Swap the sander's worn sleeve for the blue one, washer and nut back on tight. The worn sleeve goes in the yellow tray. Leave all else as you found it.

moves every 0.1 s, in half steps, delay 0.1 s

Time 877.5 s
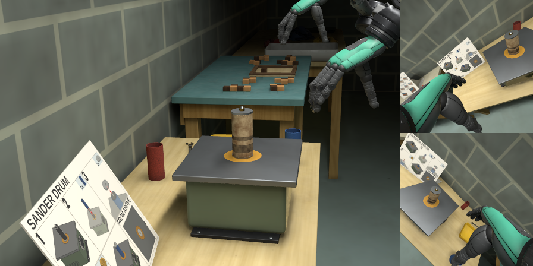C517 R573547614500600500400500502096t515488623i521606624m504606625r487607622l472604602e641541675 L570565499500600500600500498096t515512623i521394624m504394625r488393622l472396602e648565453

hold
R502492501 L502490501
R504474501e501484496 L502474501e493498513
R504458499499500502500e504470493 L502458501499500502500e492490521
R502450499e508456494 L502452501e496480524
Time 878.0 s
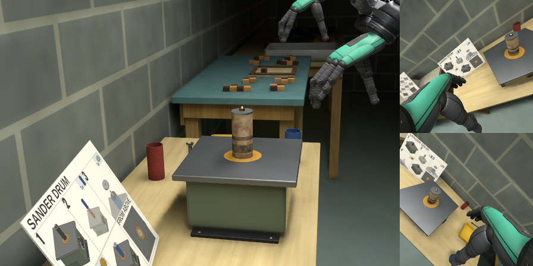C517 R573544614500600500400500502096t515488623i521606624m504606625r487607622l472604602e641540674 L570561499500600501600500498096t515512623i521394624m504394625r488393622l472396602e647565454

R502464501e507462496 L502464499e499480520
R498482501501500498500e503476497 L500482500501500498500e495494519
Re499494498 Le494506515
L496506501
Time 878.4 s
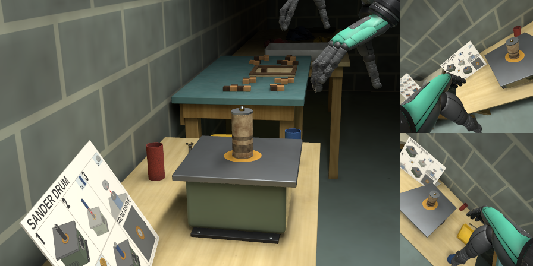C517 R574538614500600500400500502096t515488623i521606624m504606625r487607622l472604602e642532673 L570555499500600501600500498096t515512623i521394624m504394625r488393622l472396602e646561458

hold
hold
hold
R502498499
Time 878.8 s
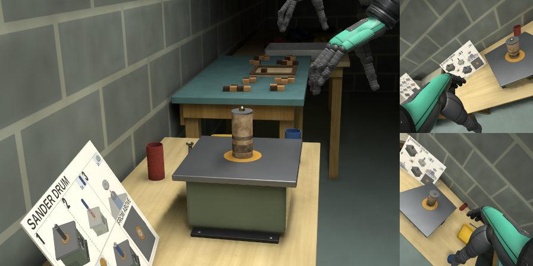C517 R573538614500600500400500502096t515488623i521606624m504606625r487607622l472604602e642533673 L569556499500600501600500498096t515512623i521394624m504394625r488393622l472396602e645562459

B502501499
B507504496
B513507493
B519509491
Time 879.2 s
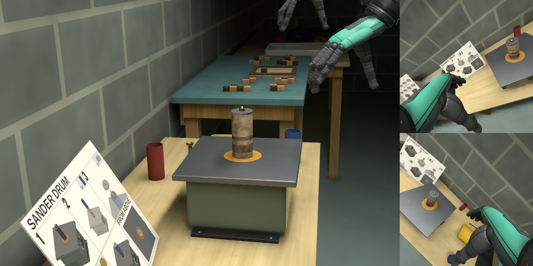C517 R572538614500600500400500503096t515488623i521606624m504606625r487607622l472604602e641533673 L568555499500600501600500497096t515512623i521394624m504394625r488393622l472396602e644562459

L495502497 B524511489
B528513486
B532515483
B536517482
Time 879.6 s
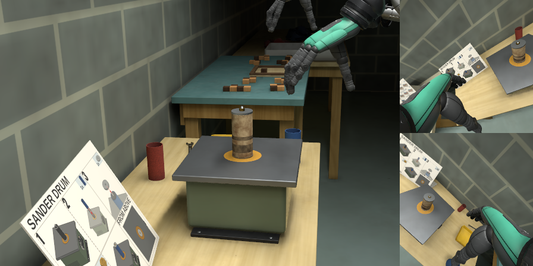C517 R563538614500600500400500506096t515488623i521606624m504606625r487607622l472604602e635533670 L555555499500600501600500494096t515512623i521394624m504394625r488393622l472396602e631562457

B539519481
B541520480
B543520478
B543520478
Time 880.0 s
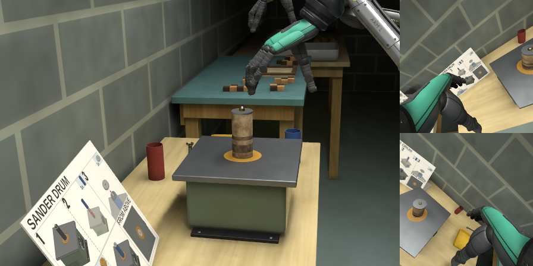C517 R550538615500600500401500512096t515488623i521606624m504606625r487607622l472604602e626533667 L536555500500600501599500489096t515512623i521394624m504394625r488393622l472396602e610562454

B543520478
B542520479
B541519480
B539518481
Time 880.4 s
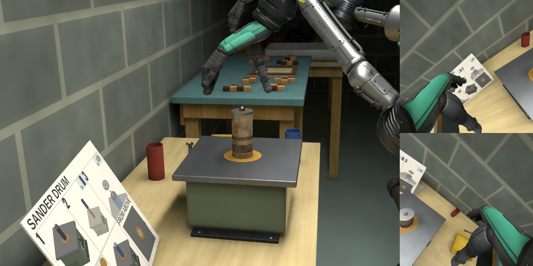C517 R535538617500600500402500518096t515488623i521606624m504606625r487607622l472604602e614533664 L514555503500600501598500483096t515512623i521394624m504394625r488393622l472396602e586562453

B536517482
B532516484
B527513486
B523511489
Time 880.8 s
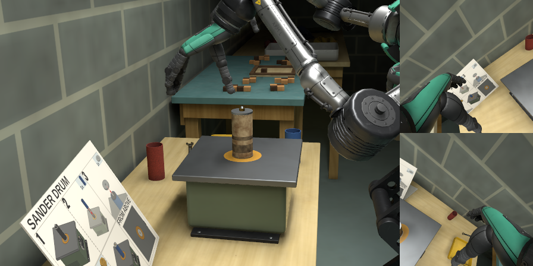C517 R523538618500600500403500523096t515488623i521606624m504606625r487607622l472604602e604533662 L497556506500600501598500478096t515512623i521394624m504394625r488393622l472396602e566562452

B517508491
B512506494
B506503497
hold
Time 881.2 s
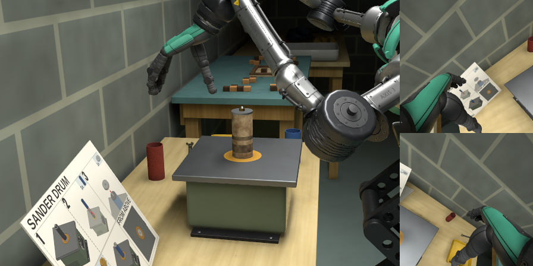C517 R518538620500600500403500525096t515488623i521606624m504606625r487607622l472604602e600533661 L489556508500600501597500476096t515512623i521394624m504394625r488393622l472396602e555562452

hold
hold
hold
hold
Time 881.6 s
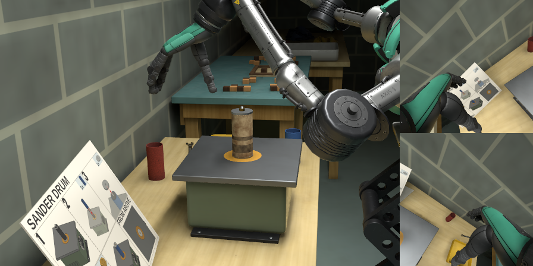C517 R519538619500600500403500525096t515488623i521606624m504606625r487607622l472604602e599533661 L490555508500600501597500476096t515512623i521394624m504394625r488393622l472396602e554562452

E497501
E480507
E456515
E437521
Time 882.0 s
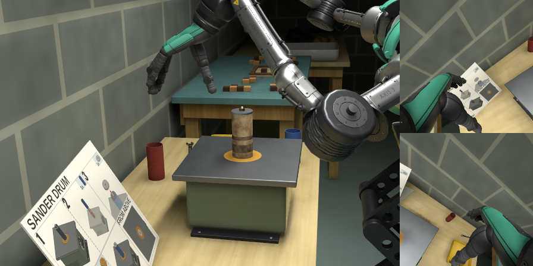C517 R518538619500600500403500525096t515488623i521606624m504606625r487607622l472604602e599533661 L489555508500600501597500476096t515512623i521394624m504394625r488393622l472396602e554562452

E438520
hold
hold
hold
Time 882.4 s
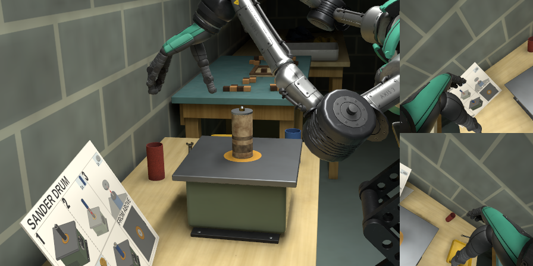C517 R518538619500600500403500525096t515488623i521606624m504606625r487607622l472604602e599533661 L489555508500600501597500476096t515512623i521394624m504394625r488393622l472396602e554562452

hold
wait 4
R502502500500500498500
R502504500497498497500
R504510499494496493500
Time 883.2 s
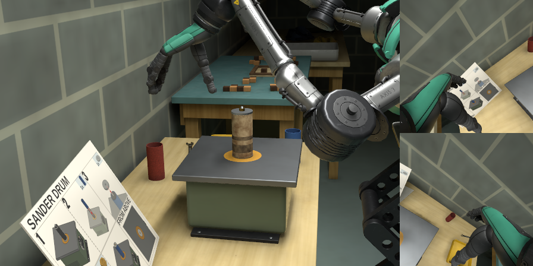C517 R519538619501600500403501525096t515488623i521606624m504606625r487607622l472604602e599533661 L489555508500600501597500476096t515512623i521394624m504394625r488393622l472396602e554562452

R506514500491494490500
R508520500488490484500e505506505
R510522500483488482500e507500504
R514524497479488481500e508506506
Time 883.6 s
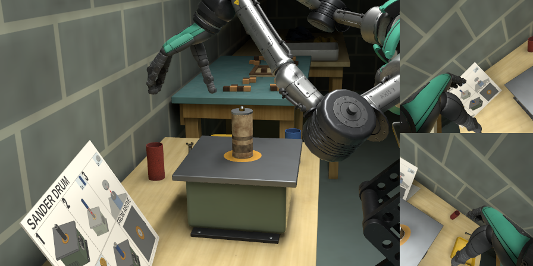C517 R520541619508600494402509520096t515488623i521606624m504606625r487607622l472604602e599534662 L489555508500600501597500476096t515512623i521394624m504394625r488393622l472396602e554562452

R514520488473488482500e508510506
R515524476465490482500e508514506
R509510454453494485500e505514505
R508500432441500486500e503518503
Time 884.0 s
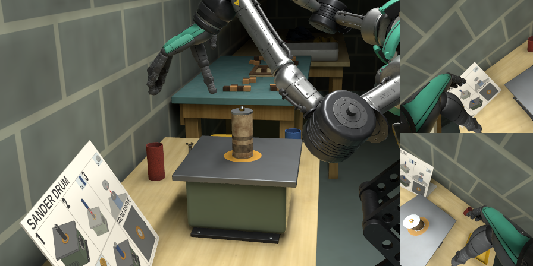C517 R523546616522595477403524509096t515488623i521606624m504606625r487607622l472604602e601536663 L489555508500600501597500476096t515512623i521394624m504394625r488393622l472396602e554563452

R507492414430506484500e499528502
R505470404421512481500e500524502
R505456406415518472500e505528503
R505438414408522463500e505530503
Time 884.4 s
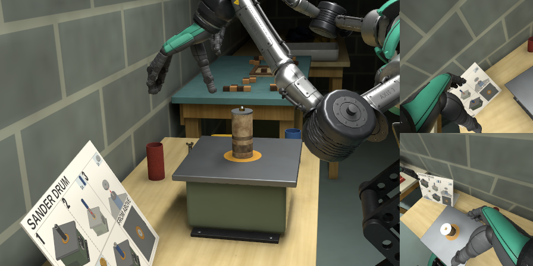C517 R525543598530572438407536497096t515488623i521606624m504606625r487607622l472604602e601540663 L489555508500600501597500476096t515512623i521394624m504394625r488393622l472396602e554562452

R501420430403524456500e507532504
R494410450398524447500e507534504
R484400475396522437500e507534502
R471400501395522427500e509538502
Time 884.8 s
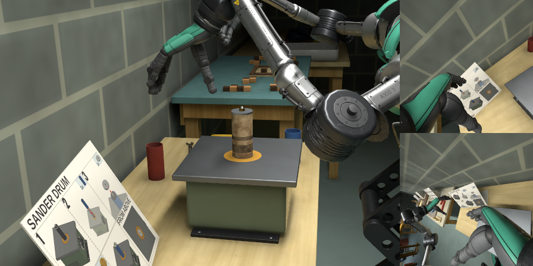C517 R525526582529510405419555481096t515488623i521606624m504606625r487607622l472604602e602546664 L490555508500600501597500476096t515512623i521394624m504394625r488393622l472396602e554562452

R457406527393520417500e511538501
R444422555389516410500e513538501
R429444580387512404500e515538500
R417474597388508398500e515538500
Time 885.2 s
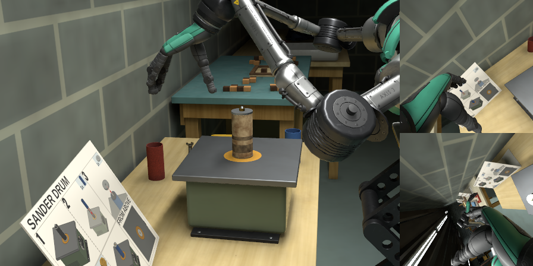C517 R514502590494427432453562438096t515488623i521606624m504606625r487607622l472604602e605554664 L489555508500600501597500476096t515512623i521394624m504394625r488393622l472396602e554562452

R410508609387504394500e515538500
R409546613385500393500e516538500
R414582610385496393500e518538500
R425616597385494393500e520536499
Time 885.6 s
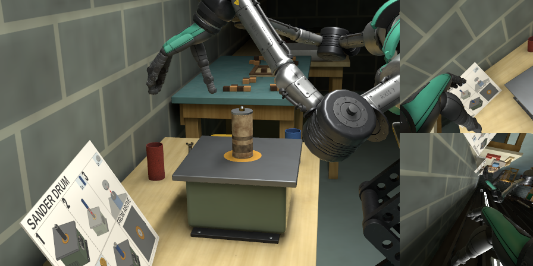C517 R496503611441420488482528406096t515488623i521606624m504606625r487607622l472604602e607559664 L489555508500600501597500476096t515512623i521394624m504394625r488393622l472396602e554562452

R439644579385492393500e520536497
R459664558385492395500
R479670540386494397500e522532497
R498664533389498402500e522530499
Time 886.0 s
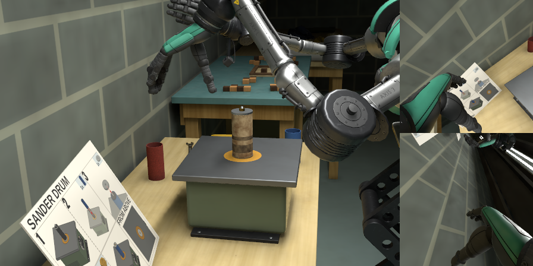C517 R482532629403488523484460410096t515488623i521606624m504606625r487607622l472604602e611566664 L489555508500600501597500476096t515512623i521394624m504394625r488393622l472396602e554562452

R515646535395500411500e522528499
R527628541401504418500e524526498
R539606532406502422500e522520499
R549588517410500428500e522518499
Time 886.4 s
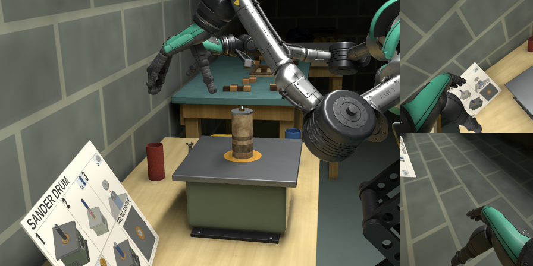C517 R484565636419559502447429454096t515488623i521606624m504606625r487607622l472604602e615571664 L489555508500600501597500476096t515512623i521394624m504394625r488393622l472396602e554562452

R557570504414498435500e523516500
R559550496419496440500e521512501
R560534493424492445500e519510501
R559516489428490450500e518510500
